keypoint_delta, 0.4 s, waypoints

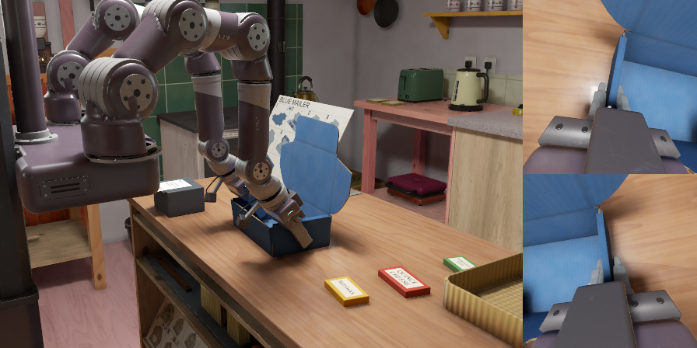R 89 485 1194, 49 84 25, 45 0 -89, 17. L -11 485 1396, 50 83 24, 45 -1 -89, 18. Base. Camera 516, 0 26 96, 100 1 0

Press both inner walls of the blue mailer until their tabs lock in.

R498522498502500496498500504 L498520500498500504502500496 B500500500
